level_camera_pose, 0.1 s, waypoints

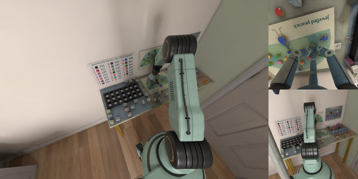R 180 698 579, 0 100 0, -94 0 33, 0, tips 0 -6 147, 6 4 148, -6 4 147. Base. Camera 1532, 0 81 59, 100 0 0
R545674395500600500406500533000t500500500i500500500m500500500 B500500500

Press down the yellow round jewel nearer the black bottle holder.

R545677395500600500406500534000t500504498i495497497m505497498
